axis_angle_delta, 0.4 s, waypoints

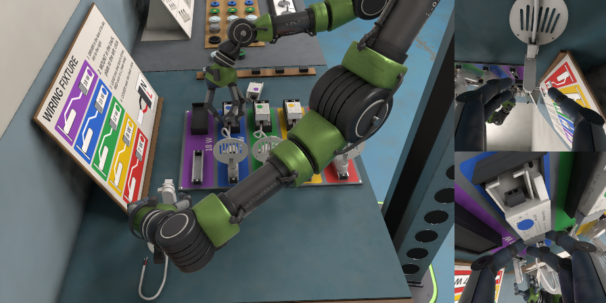R 484 27 54, -18 61 -77, -97 2 24, 12, tips 0 -14 143, 12 29 148, -12 0 139. L 567 372 98, 12 -81 -57, 99 13 3, 57, tips 0 38 146, 12 -36 147, -12 -37 147. Base. Camera 339 898 764, 12 -72 -69, -99 -14 -3

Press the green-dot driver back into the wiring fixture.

right position: -0.2 0.1 0.3; rotation: -0.14 -0.09 -0.99 0.2; gripper: 2.8; thumb: 0.0 -1.3 0.1; index: 0.0 0.9 0.0; middle: 0.0 1.7 0.3
left position: 0.1 -3.2 -2.7; rotation: -0.14 0.15 0.98 0.7; gripper: 4.4; thumb: 0.0 -0.8 0.0; index: 0.0 0.7 0.0; middle: 0.0 0.7 0.0
base: 0.0 0.0 0.0
